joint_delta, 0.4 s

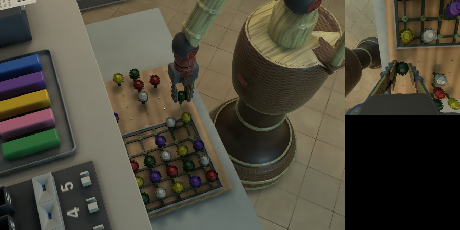R joints 1 7 40 104 0 28 -81, 488 -7 88, 0 0 -100, 98 -18 0, 33. Torso joints 260. Camera 941 637 1272, -28 -43 -86, -86 51 2

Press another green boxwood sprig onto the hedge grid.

R451466457498499581549492
